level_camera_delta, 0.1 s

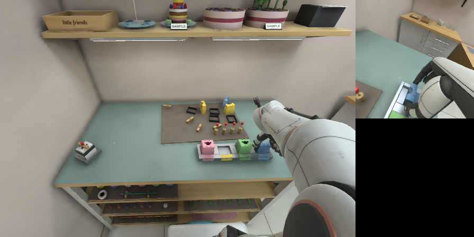R 406 545 439, -6 96 27, 100 5 2, 35, tips 21 28 176, 22 104 178, 9 64 89, -15 61 79, -31 60 73. Base. Camera 621, 0 66 75, 100 0 0

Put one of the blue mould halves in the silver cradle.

R500498500500500500501t500500500i500501500m500497508r501496504l501499504 B500500500
